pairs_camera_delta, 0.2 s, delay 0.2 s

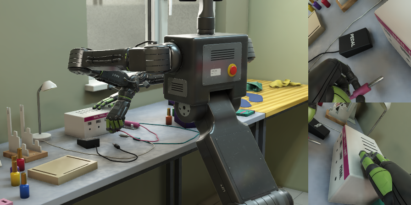R -177 64 2275, -17 99 0, -87 -15 -48, 31, tips 55 104 75, 30 143 96, 4 156 98, -18 148 94, -39 123 84. L -157 128 2084, 11 94 33, 60 -33 72, 2, tips 18 -34 106, 18 -58 107, 7 -45 63, -10 -42 56, -22 -42 50. Base. Camera 573, 0 -98 -20

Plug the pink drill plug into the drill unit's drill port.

R: position x=+10 y=+21 z=+1 rotation rx=+1.4 ry=-0.7 rz=-5.5 grip=-16 index index_x=-5 index_y=-4 index_z=+6 middle middle_x=+5 middle_y=-23 middle_z=+22 ring ring_x=+5 ring_y=-20 ring_z=+20 little little_x=-2 little_y=-1 little_z=+2 | L: position x=-20 y=+0 z=+13 rotation rx=-0.1 ry=+0.9 rz=-0.1 grip=-2 thumb thumb_x=+1 thumb_y=-6 thumb_z=-2 index index_x=+1 index_y=+7 index_z=-3 middle middle_x=+0 middle_y=+0 middle_z=+0 ring ring_x=+0 ring_y=+0 ring_z=+0 little little_x=+0 little_y=+0 little_z=+0 | base forward=+0 left=+0 turn_left=+0.0
